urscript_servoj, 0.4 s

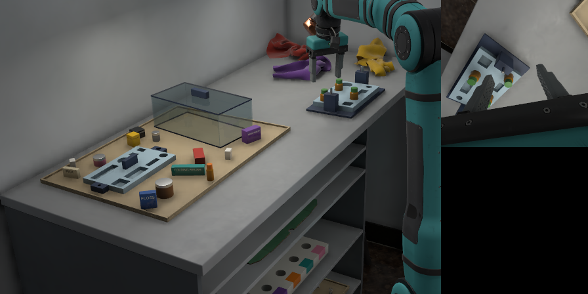R joints 48 4 94 0 77 -6, 498 -490 130, 6 -7 -100, 67 74 -1, 71. Base. Camera -153 1224 735, 47 -78 -41, -87 -49 -6
servoj([0.8438, 0.0644, 1.6342, 0.0040, 1.3497, -0.1107])
rq_move(91)
set_base([0.000, 0.000, 0.0000])

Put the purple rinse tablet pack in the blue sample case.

servoj([0.6120, -0.0537, 1.7762, 0.0101, 1.2119, -0.0472])
set_base([0.000, 0.000, -0.0001])
